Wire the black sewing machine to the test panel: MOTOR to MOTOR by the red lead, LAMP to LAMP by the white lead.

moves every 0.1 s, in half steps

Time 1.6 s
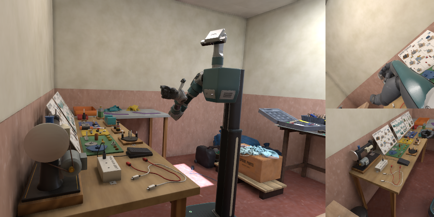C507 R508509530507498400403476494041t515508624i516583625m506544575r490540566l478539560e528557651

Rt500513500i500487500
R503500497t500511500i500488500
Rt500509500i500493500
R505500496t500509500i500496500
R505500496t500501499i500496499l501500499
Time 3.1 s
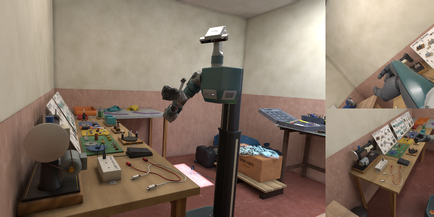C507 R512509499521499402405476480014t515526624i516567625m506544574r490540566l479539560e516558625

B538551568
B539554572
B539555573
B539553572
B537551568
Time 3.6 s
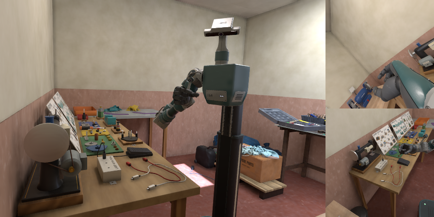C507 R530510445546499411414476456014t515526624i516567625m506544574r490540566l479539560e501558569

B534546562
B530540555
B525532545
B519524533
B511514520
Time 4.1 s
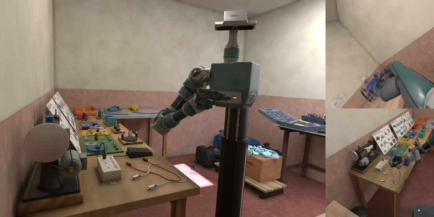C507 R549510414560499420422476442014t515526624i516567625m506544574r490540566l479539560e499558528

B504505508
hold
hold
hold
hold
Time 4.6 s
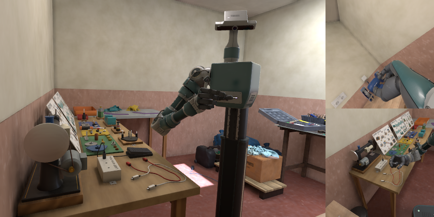C507 R549509414561498421423476441014t515526624i516567625m506544574r490540566l479539560e499558525

hold
hold
hold
hold
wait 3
R510496499498498505500
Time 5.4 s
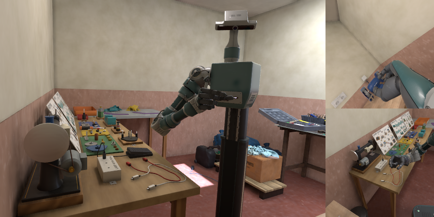C507 R550509413561498421423476441014t515526624i516567625m506544574r490540566l479539560e500558525

R519492500494494513500
R529488498490490520500
R538486499488486527500
R547484501483484536500
R557486505478480541500
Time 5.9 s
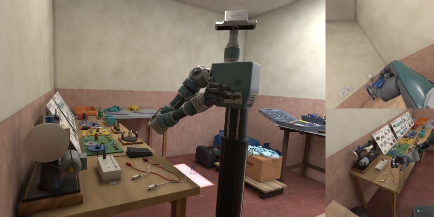C507 R557507413568504427436455438014t515526624i516567625m506544574r490540566l479539560e496554521

R565488509475476549500
R570492513471472557500
R572502519467470562500
R572514525462468568500
R568528531459464571500
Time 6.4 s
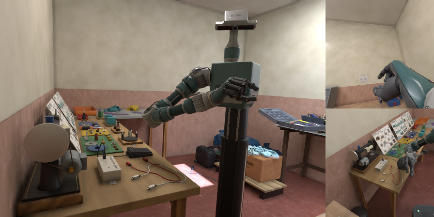C507 R575507418577525441486417446014t515526624i516567625m506544574r490540566l479539560e486543513

R560542538457460577500
R544556542456458579500
R527570546454454580500e459414474
R506580549452450580500e462408477
R481586549454446580500e464402483
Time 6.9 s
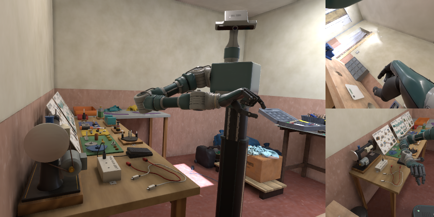C507 R584522428571553453553417487014t515526624i516567625m506544574r490540566l479539560e476522506

R454590550458442578500e468398488
R426588549461438577500e474396492
R401582550464434574500e480394497
R383580552469428574500e485398499
R370584558472418578500e497410491
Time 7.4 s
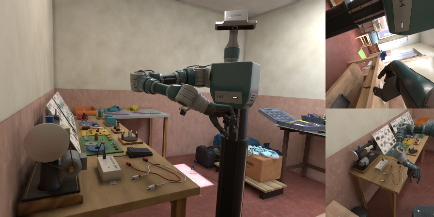C507 R565545442549578461582474550014t515526624i516567625m506544574r490540566l479539560e469496505

R364586558475410581500e503424484
R365578551481408579500
R369564537488412574500
R374544523495418570500
R378522509498428566500e514466474
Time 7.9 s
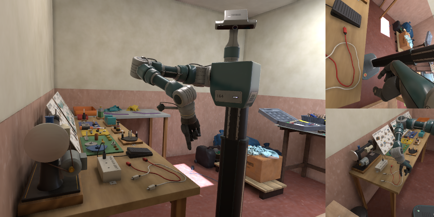C507 R525566456514595472510527596014t515526624i516567625m506544574r490540566l479539560e471481500

R387506497499438564500e515472476
R398492487500446559500e514474478
R412482478500454555500e515476476
R425476473499462551500e514478478
R436472469498468547500e514482478
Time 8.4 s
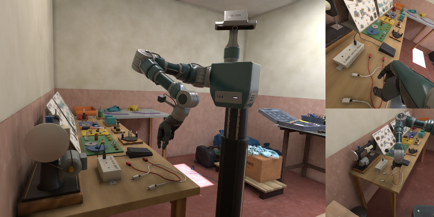C507 R497564452479593470454518587014t515526624i516567625m506544574r490540566l479539560e475475494

R450470471497472541500e511484483
R461470473497478535500e510484486
R471472476495482529500e512488485
R478476480495486523500e507492491
R486482486498490518500e502498495
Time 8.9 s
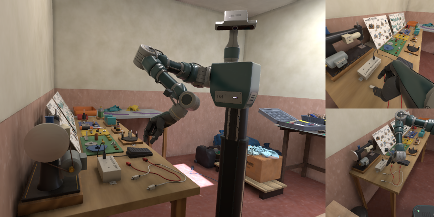C507 R485557445460583462434503575014t515526624i516567625m506544574r490540566l479539560e477471491

R493488492500494511500e504498494
R499494496e501500497
R501498497499498503500
hold
R504500501
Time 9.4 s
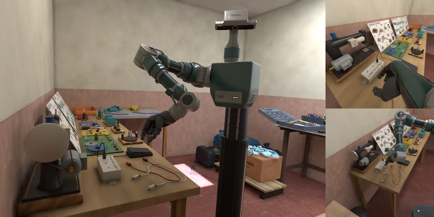C507 R484555444457581460432500573014t515526624i516567625m506544574r490540566l479539560e478471490

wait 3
R503498501
hold
hold
R503500501
R503514501
R503532501
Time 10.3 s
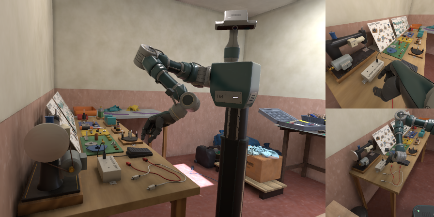C507 R484555444457581460432500573014t515526624i516567625m506544574r490540566l479539560e478471490

R503556501500502500500
R501574502
R503582501
R503578501
R503558501
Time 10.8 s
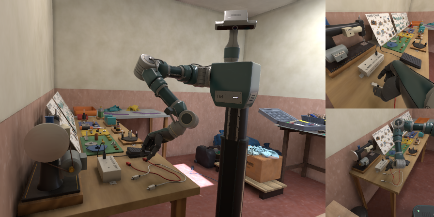C507 R483575444457581460433500574014t515526624i516567625m506544574r490540566l479539560e479485485

R504538501
R504518501
hold
hold
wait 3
R500498500
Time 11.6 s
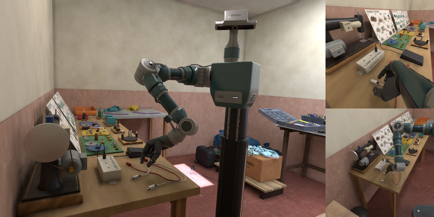C507 R484580444457581460432500574014t515526624i516567625m506544574r490540566l479539560e479488484

hold
hold
hold
R494510500
R484524502
R472538505e485538524
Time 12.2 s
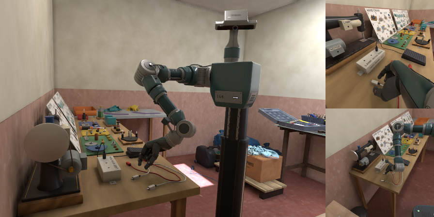C507 R481583444457581460432500574014t515526624i516567625m506544574r490540566l479539560e479490484

R468544507500498500500e482556534
R474544505e485552531
R488538502e496540514
R500528500
R504518499
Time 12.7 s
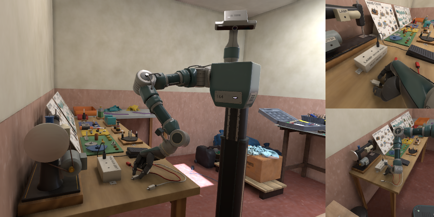C507 R476593445457581460432500573014t515526624i516567625m506544574r490540566l479539560e477501490

hold
R503502501
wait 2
R503500501
R503502501
hold
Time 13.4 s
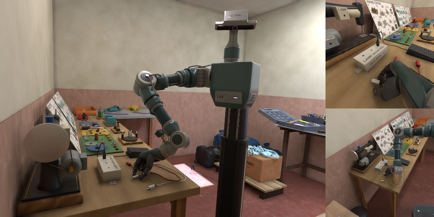C507 R476594445457581460432500573014t515526624i516567625m506544574r490540566l479539560e477502489

R502500499
hold
Rt499500500i499501500
hold
R503502501
R503504501
hold
Rt499500501
Ri499501500
hold
Rt499503500i500498500
R502502499t499506499i500496500
R502500499i500495500
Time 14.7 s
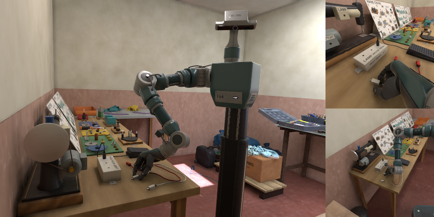C507 R476594445457581459432500573012t516528625i515566625m506544574r490540566l479539560e477502489

Rt499506500i500495500
Rt500504500i501495500
Rt500504500i501494500
R503500501t500505500i501494500
Rt500502499i500498499
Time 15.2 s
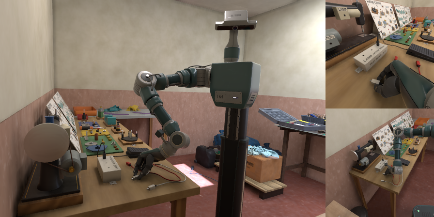C507 R476594445457581460432500573003t516534625i516560626m506544574r490540566l479539560e477502489

Rt500507497i501493497m500500499r500500499l500500499
Rt500512496i501489496m500500497r500500497l500500497
Rt500510497i501492497l501500497
Rt500506499i501495499m500500497r500500497
Rm500500497r500500497l501501498
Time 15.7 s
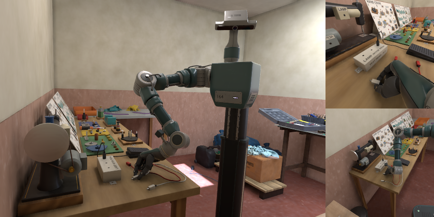C507 R476594445457581460432500573002t516535624i516559625m506544571r490540563l479539557e477502489

Rm500500497l500500498
R502496499m500500497r500500497l500500498
R502488499
R503478501
R503464501m500500498r500501499l500501499
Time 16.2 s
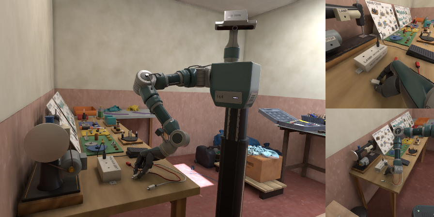C507 R476592445457581460432500573002t515535625i516559626m506544568r490540560l479539554e477500490

R502454499
R502456499
R502466499
R502480499
hold
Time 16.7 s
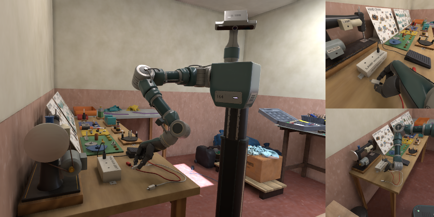C507 R476583445457581460432500573002t515535625i516559626m506544566r490541559l478540553e475494492

hold
hold
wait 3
R500494500502508495500
R497486499504518492500
R490476497505530485500
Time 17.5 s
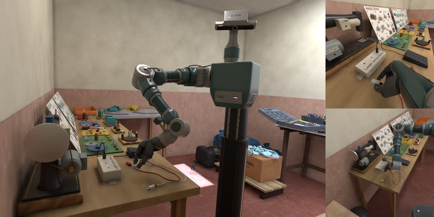C507 R475582445457583464436501577002t515535625i516559626m506544566r490541559l478540553e475494492

R488470496508542480500
R485466495510548475500t501506498i501494498r500501499
R483466495510550475500t501505498
R482466496508552474500t501506498
R482466496507552472500
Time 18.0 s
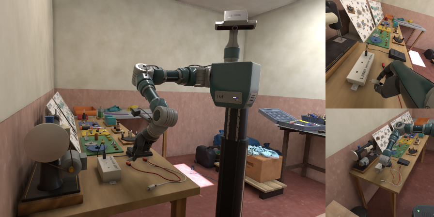C507 R471574444465593487475504597003t515534624i516559626m506544566r490542558l478540553e474492493

R482468496505552473500
R482470498501552474500t501508498i500493498m500500499l500501499e502486493
R482474498499552473500t501509497i501492497m500500498r500501499e501488497
R482472498495552474500t501510497i501491497r499501498l500501498e498496505
R481478500493552473500t502511496i502489496m500501498
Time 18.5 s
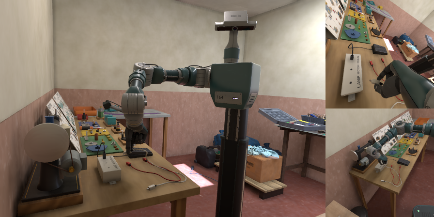C507 R467567444487599500524503597002t516535624i516559625m506544564r490542557l478541552e474490493

R480480503491552474500t502512496i502488496
R482484502489552474500
R482482502486552477500r500501499
R484484502484550478500t501510497i501489496
R482486504483552481500t501506499i501493498
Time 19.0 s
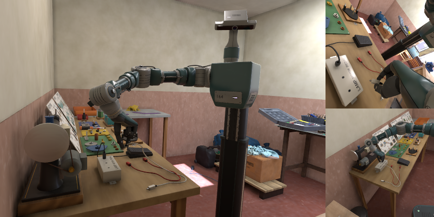C507 R462562444508599489566503575002t516535624i516559625m506545563r490543556l478542551e471493501

R485490505479552482500t500504499i500495498m500499501r500500501
R485492505478552485500r500499502l501499501
R485494505476552487500t501507498i501494498
R487494505475552488500t501509498i501493498
R489498506471552491500t501510497i501491497r500501499l500501500
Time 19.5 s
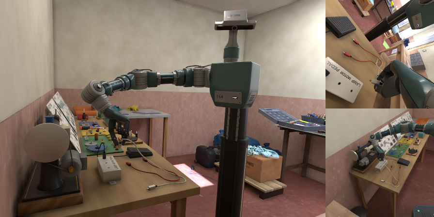C507 R457561444510593465594503535002t516535624i516559625m506544564r490542558l479541552e466497519

R489498504473552495500t501510497i501490497m500501499l500501499
R489500504471552497500t501511496i502488496r500501498
R490502501472552499500t501512496
R491506503471552502500
R492508503472552504500i502488496
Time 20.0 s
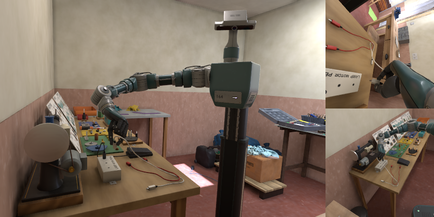C507 R453561443492583444600503491002t515535624i516559625m506545563r490543556l478542551e466500542

R492510503470552506500
R494512500471550508500
R495522498474548509500
R495532498477542508500
R500540500487526505500
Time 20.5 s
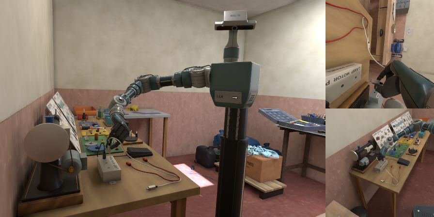C507 R448565443457565437583501444002t515535624i516559625m506545563r490543556l478542551e470502558

R503540501
R504524499t502509497i502490497m500500499
Rt502505498i501493498
R504498501498500501500t501504499i500495499m500499501r500499501
R504498501m500499502l501499501
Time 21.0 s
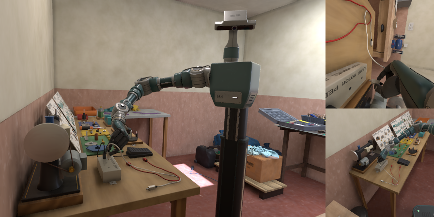C507 R448571443454563438580500441003t516534624i516559625m507545563r490543556l478542551e470506558

Rm500499503r500499502l501499502
hold
R504500499
R504512499496500501500
R504524501494500502500
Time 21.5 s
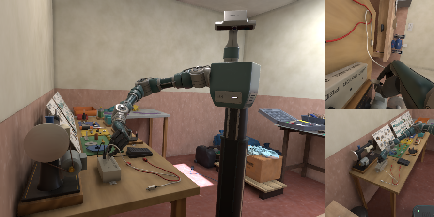C507 R448572443454562437581499441003t516534624i516559626m507544566r490542558l479541553e471507558

R504532501492500503500
R504530499492500503500
R506522500496500499500
R504512501
R504508501
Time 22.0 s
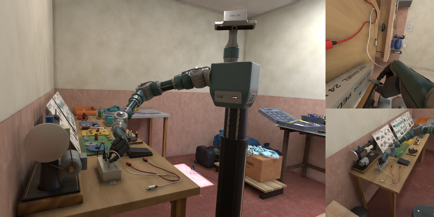C507 R449579443454559434580497441003t516534624i516559626m507544566r490542558l479541553e472513558

R504508501499502498500
hold
Rt502506498i501493497
Rt502508498i501492497m500500499r500500499l500500499
Rt502509498i501491497m500501498r500501498l500501499
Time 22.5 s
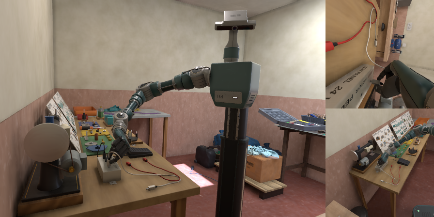C507 R449579443454559434580496440002t515535624i516559625m507544565r490542558l479541552e473514558

Rt503513496i502487496
R503502501500500500500t504521492i504479492
R501506502497502499500t505526489i505474488
R501508504496504495500l500500499
R500510506498506494500t504526489i503472486m500500499
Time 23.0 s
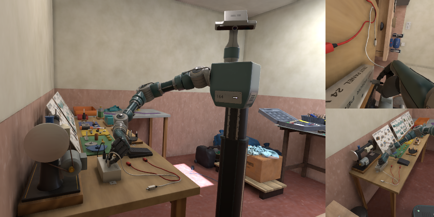C507 R449580443454559434579493439000t514536624i516559625m507545564r490543557l478542551e473516558

R499512504498506494500t506526489i505473487
R499514503496506495500
R499518504496506495500
R499518504498504494500
R499520504501504496500
